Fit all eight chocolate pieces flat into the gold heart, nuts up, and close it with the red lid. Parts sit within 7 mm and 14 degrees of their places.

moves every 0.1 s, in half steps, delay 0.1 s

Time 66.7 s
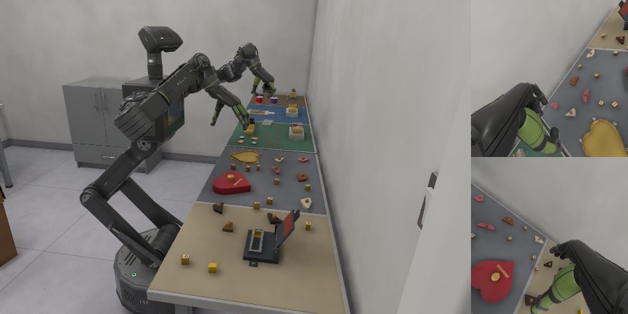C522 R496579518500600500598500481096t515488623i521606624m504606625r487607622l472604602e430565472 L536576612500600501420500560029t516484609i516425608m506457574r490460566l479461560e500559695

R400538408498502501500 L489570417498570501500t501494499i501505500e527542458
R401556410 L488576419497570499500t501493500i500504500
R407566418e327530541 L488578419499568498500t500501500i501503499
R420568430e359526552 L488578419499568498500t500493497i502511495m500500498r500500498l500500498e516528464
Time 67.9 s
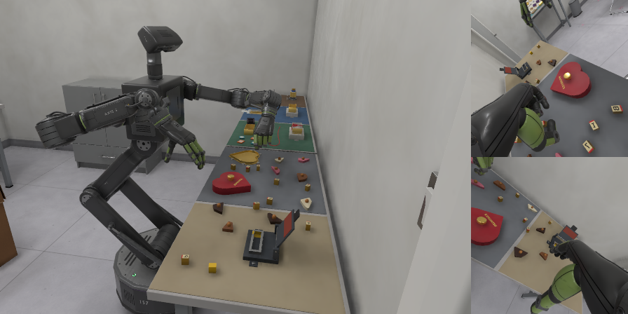C522 R463601486500600500598500481096t515488623i521606624m504606625r487607622l472604602e368577482 L531621566500600500536500593012t517472606i517434607m506457574r490460566l479461560e511586654

R499498503
L499498503
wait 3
R497496504 L498496505
hold
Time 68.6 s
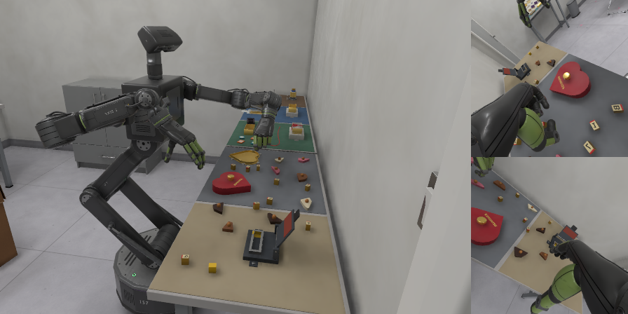C522 R463601486500600500598500481096t515488623i521606624m504606625r487607622l472604602e368577482 L531621565500600500537500593012t517472606i517434607m506457574r490460566l479461560e511587653

hold
R499496503
hold
B500499500
B501494497
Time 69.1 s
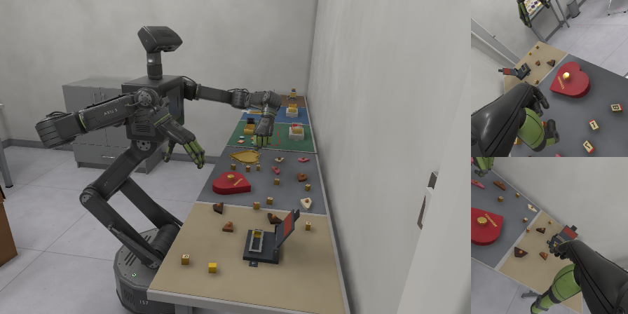C522 R463601487500600500598500480096t515488623i521606624m504606625r487607622l472604602e368577482 L531621566500600500537500593012t517472606i517434607m506457574r490460566l479461560e511587653

B502486493
B503476488
B503467483
B504459479
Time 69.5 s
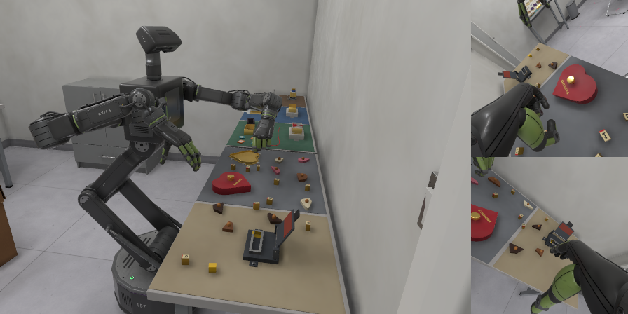C522 R460600479500600500598500478096t515488623i521606624m504606625r487607622l472604602e365577477 L529621556500600500539500592012t517472606i517434607m506457574r490460566l479461560e512587645

B504453476
B505448473
B505445471
B505444471
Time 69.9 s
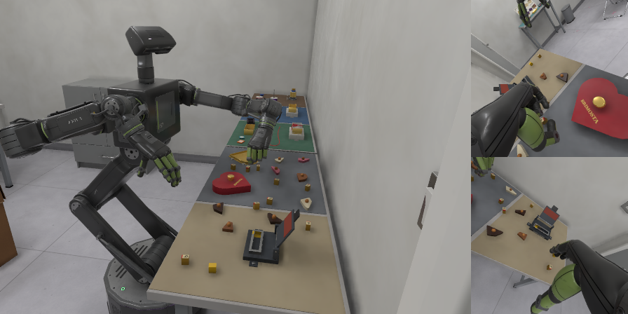C522 R447601453500600500596500470096t515488623i521606624m504606625r487607622l472604602e353577461 L523621525500600500546500589012t517472606i517434607m506457574r490460566l479461560e512587618

B505444471
B505445472
B505448474
B505453476
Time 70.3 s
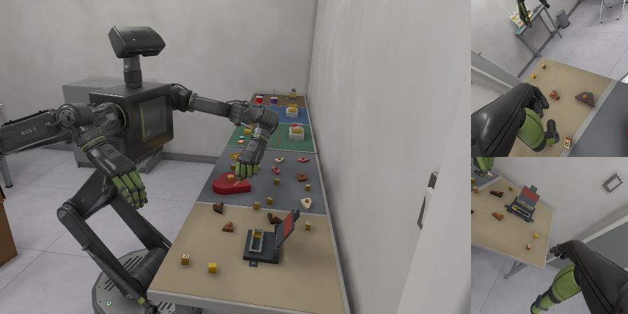C522 R431601426500600500593500462096t515488623i521606624m504606625r487607622l472604602e338577442 L512621491500600500554500584012t517472606i517434607m506457574r490460566l479461560e510587585

B504459479
B503467483
B503476487
B502485492
